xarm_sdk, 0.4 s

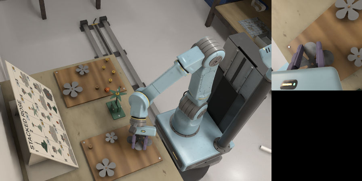R 448 125 49, 35 63 -69, 87 -50 -1, 36. Camera 799 595 1166, -34 -52 -79, -90 41 11
arm.set_servo_cartesian([448.0, 124.6, 48.6, -178.8, -46.0, 59.4])
arm.set_gripper_position(420)

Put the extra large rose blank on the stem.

arm.set_servo_cartesian([448.2, 121.8, 86.5, -178.8, -46.0, 59.4])
arm.set_gripper_position(305)
